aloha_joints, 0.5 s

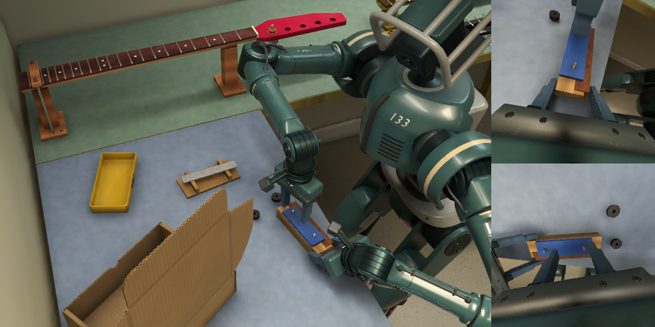R joints 103 4 -93 95 -77 87 -111, 369 71 88, 0 0 -100, 36 -93 0, 54. L joints 8 69 -17 134 99 -59 -36, 328 160 23, 12 -74 -66, -97 -21 6, 58. Torso joints 383. Base. Camera 772 829 1116, -24 -66 -72, -94 35 -1
[0.140, 1.209, -0.292, 2.331, 1.725, -1.028, -0.624, 0.52, 1.803, 0.062, -1.617, 1.653, -1.342, 1.523, -1.932, 0.49, 0.383, 0.000, 0.000, 0.000]

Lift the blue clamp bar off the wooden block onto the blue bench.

[0.136, 1.210, -0.295, 2.333, 1.711, -1.024, -0.626, 0.49, 1.839, 0.006, -1.638, 1.651, -1.312, 1.485, -1.344, 0.49, 0.382, 0.000, 0.000, 0.000]
